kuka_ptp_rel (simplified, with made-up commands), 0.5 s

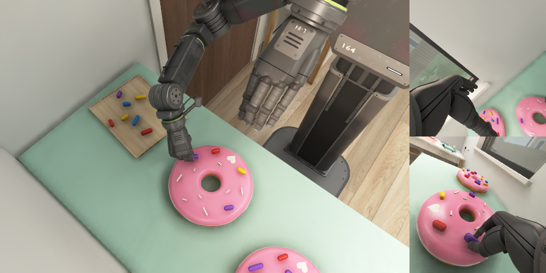R joints 28 50 -35 87 85 -61 -35, 501 -264 869, -14 12 -98, 66 75 0, 1, tips 15 30 105, 14 50 106, 6 37 53, -9 36 47, -18 36 43. L joints 147 -4 -120 73 120 -69 65, 514 -89 1325, 0 0 -100, -100 0 0, 81, tips 13 10 103, 18 -89 104, 3 -90 105, -11 -90 102, -24 -88 86. Torso joints 785. Base. Camera 783 14 1683, -38 -31 -87, -63 77 1

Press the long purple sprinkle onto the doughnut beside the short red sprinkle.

R: PTP_REL {A1 1.74, A2 -0.48, A3 -0.21, A4 -1.64, A5 2.28, A6 -3.33, A7 -4.93}
R: GRIP(0.0)
R: SET_thumb({thumb_x -1.0, thumb_y -0.2, thumb_z -1.1})
L: PTP_REL {A1 0.07, A2 0.06, A3 0.01, A4 0.11, A5 0.00, A6 0.01, A7 0.03}
